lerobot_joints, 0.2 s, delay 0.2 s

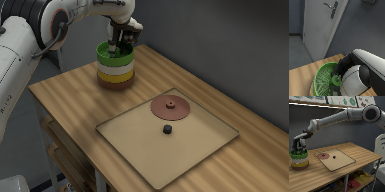R joints -47 58 53 8 37 -19, 595 672 883, -13 13 -98, 67 74 1, 25, tips 22 39 177, 34 84 178, 9 86 178, -14 61 80, -31 59 72. Torso joints 501. Camera 225 -346 1499, 35 71 -61, 91 -42 3
{"j1.pos": -46.7, "j2.pos": 58.0, "j3.pos": 52.9, "j4.pos": 7.8, "j5.pos": 37.2, "j6.pos": -18.7, "grip.pos": 18, "thumb_x.pos": 21.8, "thumb_y.pos": 38.7, "thumb_z.pos": 176.5, "index_x.pos": 33.8, "index_y.pos": 83.9, "index_z.pos": 177.8, "middle_x.pos": 8.6, "middle_y.pos": 85.5, "middle_z.pos": 177.8, "ring_x.pos": -14.4, "ring_y.pos": 61.3, "ring_z.pos": 79.6, "little_x.pos": -31.0, "little_y.pos": 59.1, "little_z.pos": 72.0, "t1.pos": 501.1}

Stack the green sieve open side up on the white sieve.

{"j1.pos": -46.7, "j2.pos": 58.3, "j3.pos": 52.9, "j4.pos": 8.0, "j5.pos": 36.7, "j6.pos": -18.7, "grip.pos": 19, "thumb_x.pos": 22.0, "thumb_y.pos": 37.1, "thumb_z.pos": 176.7, "index_x.pos": 34.1, "index_y.pos": 85.0, "index_z.pos": 177.7, "middle_x.pos": 9.3, "middle_y.pos": 86.5, "middle_z.pos": 177.6, "ring_x.pos": -14.4, "ring_y.pos": 61.1, "ring_z.pos": 79.6, "little_x.pos": -30.2, "little_y.pos": 58.6, "little_z.pos": 72.4, "t1.pos": 501.1}
